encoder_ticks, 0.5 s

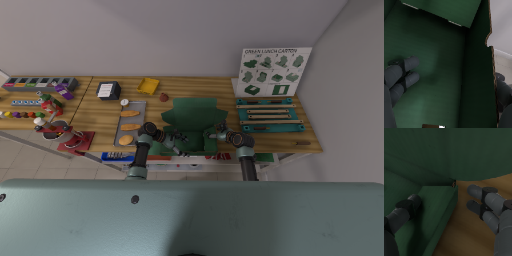R joints -13 -4 103 26 -54 50, 480 -123 53, 59 40 -70, 50 -86 -7, 62, tips 0 -46 146, 12 33 147, -12 33 147. L joints -2 -4 87 46 -92 13, 379 36 38, -10 -76 -64, -95 -12 28, 81, tips 0 51 146, 12 -46 147, -12 -48 146. Torso joints 818. Base. Head 1 62. Camera 115 1 760, 47 0 -88, 1 -100 0
1898,2000,3219,2345,1432,2621,62,0,-46,146,12,33,147,-12,33,147,2025,2005,3039,2568,1000,2201,81,0,51,146,12,-46,147,-12,-48,146,818,0,0,2048,2055,2752

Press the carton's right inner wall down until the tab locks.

1873,2014,3244,2355,1411,2566,53,0,-46,146,12,24,147,-12,24,147,2032,2005,3010,2565,995,2209,81,0,49,145,12,-47,147,-12,-49,147,817,0,0,2048,2054,2752
